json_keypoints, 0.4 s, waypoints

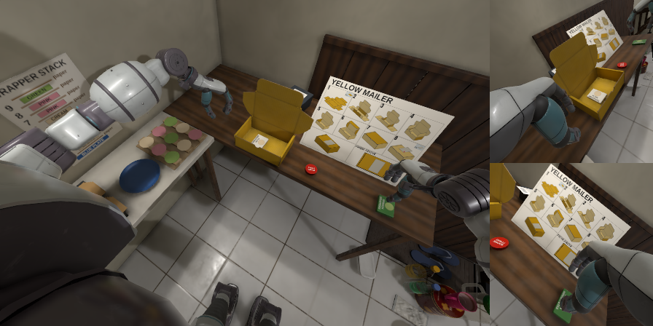R 551 -344 924, 2 0 -100, 100 -1 2, 61, tips 21 17 153, 30 98 155, 6 99 155. L 660 331 954, -12 -13 -98, -74 67 0, 38, tips 22 -29 153, 30 -87 154, 6 -87 154. Base. Camera 112 23 1522, 51 18 -84, 34 -94 0
{"right": {"points": [548.5, -343.6, 1043.7, 510.1, -343.4, 923.0, 591.2, -344.4, 924.4], "thumb": [21.3, 16.9, 153.5], "index": [30.2, 98.1, 154.8], "middle": [5.6, 98.7, 154.9]}, "left": {"points": [674.0, 347.3, 1071.8, 638.7, 350.7, 953.6, 681.5, 311.8, 953.9], "thumb": [21.8, -28.9, 152.6], "index": [29.9, -87.3, 154.0], "middle": [6.3, -86.9, 154.2]}, "base": [0.0, 0.0, 0.000]}

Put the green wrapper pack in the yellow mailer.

{"right": {"points": [541.0, -386.5, 1043.8, 503.3, -381.6, 923.0, 583.2, -394.7, 924.6], "thumb": [21.2, 16.7, 153.5], "index": [30.2, 97.8, 154.8], "middle": [5.6, 98.8, 154.9]}, "left": {"points": [674.1, 347.1, 1071.8, 638.8, 350.6, 953.6, 681.5, 311.7, 953.7], "thumb": [21.9, -28.6, 152.6], "index": [29.9, -87.4, 154.0], "middle": [6.3, -86.2, 154.2]}}
